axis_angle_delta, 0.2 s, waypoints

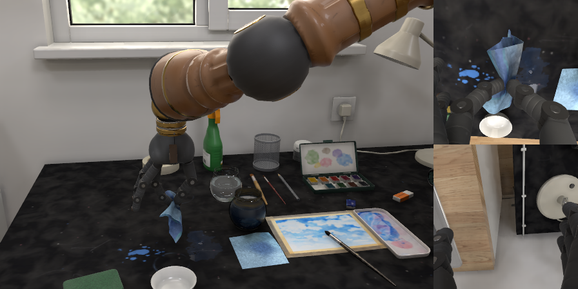R 661 -452 301, 0 0 -100, 0 100 0, 126, tips 0 -75 145, 23 74 147, 0 74 147, -23 74 147. L 390 647 104, 0 0 -100, 0 -100 0, 0, tips 0 9 146, 23 -78 145, 0 -8 148, -23 -78 145. Camera -406 691 512, 93 -16 -34, -16 -99 1

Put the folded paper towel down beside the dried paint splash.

right position: 0.0 0.0 0.0
left thumb: 0.0 -1.5 -0.6; index: 0.0 0.0 0.0; middle: 0.0 2.3 -1.1; ring: 0.0 0.0 0.0
